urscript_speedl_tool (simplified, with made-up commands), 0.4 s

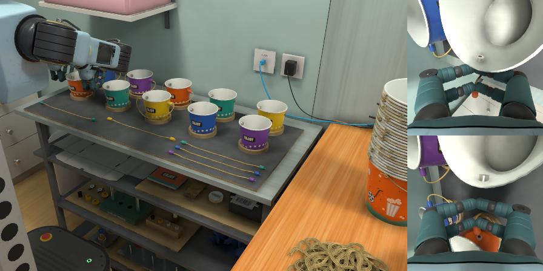R -421 632 1519, 29 85 45, -34 53 -78, 0, tips 19 -4 110, 19 7 111, -19 7 110, -19 -7 110. L -573 623 1606, 26 83 49, -38 56 -74, 0, tips 19 4 110, 19 -7 111, -19 -7 110, -19 7 110. Base. Camera 707, 0 50 87, 100 -1 0

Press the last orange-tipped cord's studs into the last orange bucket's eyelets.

right: speedl(in_tool([-0.001, 0.003, -0.008, 0.00, 0.00, 0.00]), a=5)
right: rq_move(255)
right: set_thumb([0.000, 0.000, 0.000])
right: set_index([0.000, 0.000, 0.000])
right: set_middle([0.000, 0.000, 0.000])
right: set_ring([0.000, 0.000, 0.000])
left: speedl(in_tool([0.000, 0.000, 0.000, 0.00, 0.00, 0.00]), a=5)
left: rq_move(255)
left: set_thumb([0.000, 0.000, 0.000])
left: set_index([0.000, 0.000, 0.000])
left: set_middle([0.000, 0.000, 0.000])
left: set_ring([0.000, 0.000, 0.000])
set_base([0.000, 0.000, 0.000])
